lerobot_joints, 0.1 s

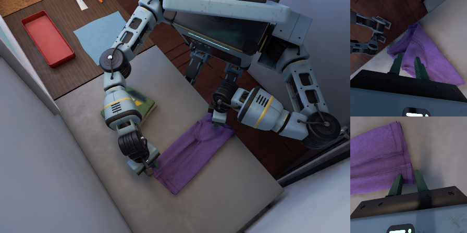R joints 110 8 -84 56 -89 70 -27, 638 13 798, 4 36 -93, 95 -30 -7, 32. L joints 121 42 -92 136 87 -91 20, 350 151 856, 1 4 -100, 96 27 2, 32. Torso joints 347. Base. Camera 833 185 1827, -39 -18 -90, -47 88 2
{"right_j1.pos": 109.6, "right_j2.pos": 7.8, "right_j3.pos": -84.2, "right_j4.pos": 55.6, "right_j5.pos": -88.8, "right_j6.pos": 70.2, "right_j7.pos": -26.9, "right_grip.pos": 29, "left_j1.pos": 120.5, "left_j2.pos": 41.7, "left_j3.pos": -92.4, "left_j4.pos": 136.2, "left_j5.pos": 87.0, "left_j6.pos": -90.6, "left_j7.pos": 20.2, "left_grip.pos": 29, "t1.pos": 347.2, "forward.pos": 0.0, "left.pos": 0.0, "turn_left.pos": 0.0}

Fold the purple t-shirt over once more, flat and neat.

{"right_j1.pos": 109.6, "right_j2.pos": 7.7, "right_j3.pos": -84.3, "right_j4.pos": 55.5, "right_j5.pos": -88.8, "right_j6.pos": 70.2, "right_j7.pos": -26.9, "right_grip.pos": 29, "left_j1.pos": 123.2, "left_j2.pos": 43.7, "left_j3.pos": -91.6, "left_j4.pos": 132.1, "left_j5.pos": 90.4, "left_j6.pos": -90.3, "left_j7.pos": 5.5, "left_grip.pos": 29, "t1.pos": 346.4, "forward.pos": 0.0, "left.pos": 0.0, "turn_left.pos": 0.0}
